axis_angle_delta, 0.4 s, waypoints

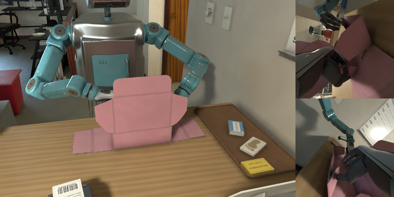R 500 30 72, 8 44 -89, 16 88 45, 45, tips 14 17 124, 22 77 126, 4 77 125. L 602 203 37, 55 -10 -83, -7 98 -16, 0, tips 17 -37 106, 20 -50 108, 7 -45 63. Base. Camera 1363 -27 593, -87 17 -47, 18 98 1

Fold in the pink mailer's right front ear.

right position: 2.5 -1.1 5.6; rotation: -0.31 -0.40 0.86 1.4; gripper: 4.3; thumb: 0.2 0.2 0.0; index: 0.0 0.0 0.0; middle: 0.0 0.1 0.0
left position: 0.0 0.0 -0.5; rotation: -0.31 0.94 0.15 0.3; gripper: 0.0; thumb: 0.5 -1.7 -0.7; index: 0.5 2.0 -2.0; middle: 0.0 0.0 0.1
